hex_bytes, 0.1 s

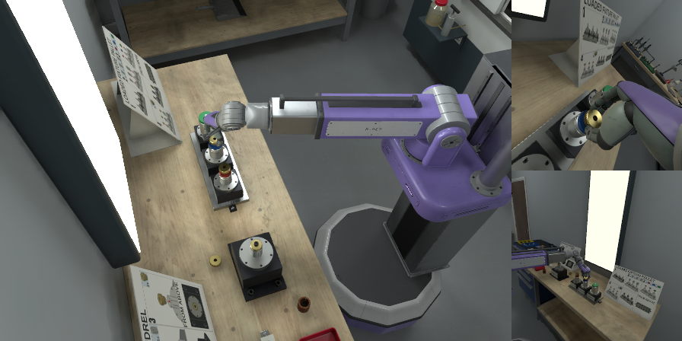R -135 1085 895, -1 100 -1, -54 1 84, 28, tips 15 25 121, 24 68 123, 6 68 122, -8 28 67, -17 31 58. Base. Camera 2092, 0 82 58, 100 0 0

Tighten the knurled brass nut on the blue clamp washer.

8008008007FC7FEAAADAE7F97C981580681F80780281B808800800800800800800800800800
